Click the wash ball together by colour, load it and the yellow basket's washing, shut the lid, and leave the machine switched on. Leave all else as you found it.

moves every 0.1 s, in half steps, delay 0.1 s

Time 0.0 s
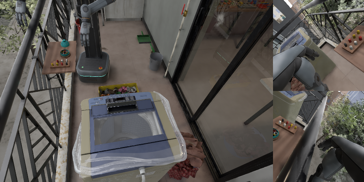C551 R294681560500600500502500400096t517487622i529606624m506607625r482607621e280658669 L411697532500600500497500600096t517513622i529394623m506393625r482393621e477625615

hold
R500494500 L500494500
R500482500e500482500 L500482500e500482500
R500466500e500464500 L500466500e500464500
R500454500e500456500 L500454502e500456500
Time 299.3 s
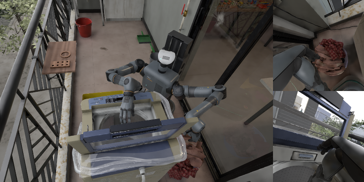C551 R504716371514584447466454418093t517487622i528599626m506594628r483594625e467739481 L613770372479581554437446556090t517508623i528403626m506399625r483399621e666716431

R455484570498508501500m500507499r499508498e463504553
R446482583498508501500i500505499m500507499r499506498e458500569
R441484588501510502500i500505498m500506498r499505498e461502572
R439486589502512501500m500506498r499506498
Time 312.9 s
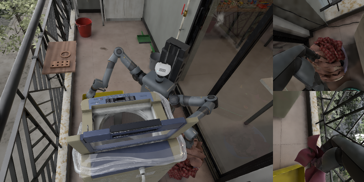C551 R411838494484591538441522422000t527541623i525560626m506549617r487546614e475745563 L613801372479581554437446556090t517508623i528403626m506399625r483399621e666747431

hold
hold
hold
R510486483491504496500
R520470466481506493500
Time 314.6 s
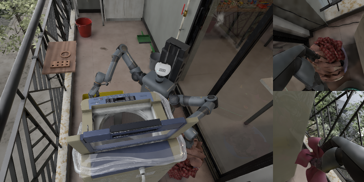C551 R433794456513593466433483428000t527541623i525560626m506549617r487546614e483742570 L613801372479581554437446556090t517508623i528403626m506399625r483399621e666747431

R517400477471486499500
R515402479473486499500
R513398480471484499500
R513400480471484501500
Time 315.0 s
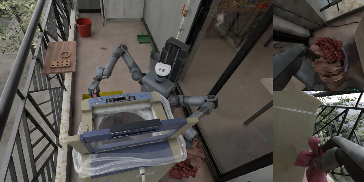C551 R436772451518584448441467426000t527541623i525560626m506549617r487546614e482746574 L613801372479581554437446556090t517508623i528403626m506399625r483399621e666747431

R511402480471484501500i499493498
R513400480471484499500
R513400480469484500500
R513402480469484502500
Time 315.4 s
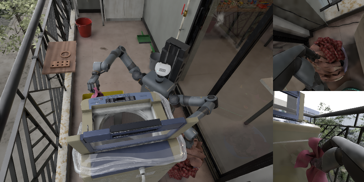C551 R439752447524572435449452428000t527541623i525560626m506548617r487546614e479750573 L613801372479581554437446556090t517508623i528403626m506399625r483399621e666747431

R513400480469484500500
R513400480469484500500
R513400478469484500500
R513400478469484500500
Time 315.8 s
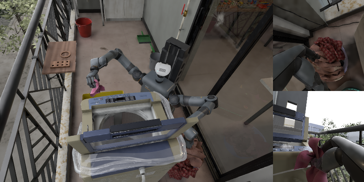C551 R443727441533554423459434437000t527541623i525560626m506548616r487546614e469756566 L613801372479581554437446556090t517508623i528403626m506399625r483399621e666747431

R513400478469484502500
R513400478469484502500
R513400478469484500500
R515400477471484499500
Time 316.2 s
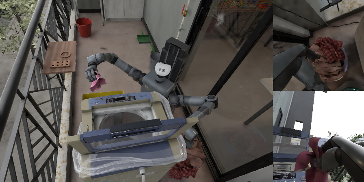C551 R445707437542539418467422447000t528541623i525560626m506548616r487546614e462760557 L613801372479581554437447556090t517508623i528403626m506399625r483399621e666747431

R516400475471484499500
R519402470473486501500e479494414
R526408464478486502500e489480412
R536414455484486500500e499470409
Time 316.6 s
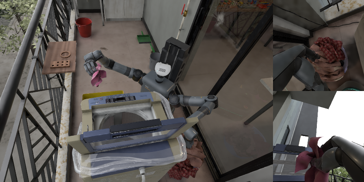C551 R450682430553521418474412461000t528541623i525560626m506548616r487546614e454760533 L613801372479582554437447556090t517508623i528403626m506399625r483399621e666746431

R549430441492488500500e508462415
R561448432502488501500e518456421
R568470428513490503500e524452436
R571492425521494503500
